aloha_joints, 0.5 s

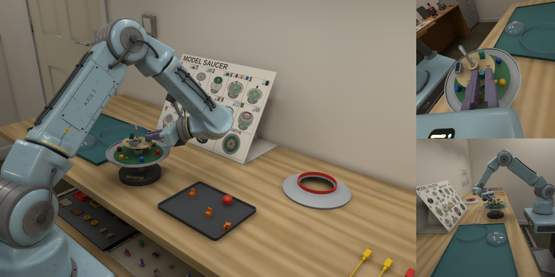R joints -15 46 -27 101 4 142 -33, 482 123 122, -53 81 -27, 84 53 -5, 10. Torso joints 431. Base. Camera -133 -666 552, 67 62 -41, 68 -74 0
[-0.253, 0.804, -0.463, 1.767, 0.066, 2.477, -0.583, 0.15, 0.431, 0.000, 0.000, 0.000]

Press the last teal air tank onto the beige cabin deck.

[-0.254, 0.821, -0.462, 1.760, 0.067, 2.470, -0.582, 0.00, 0.430, 0.000, 0.000, 0.000]
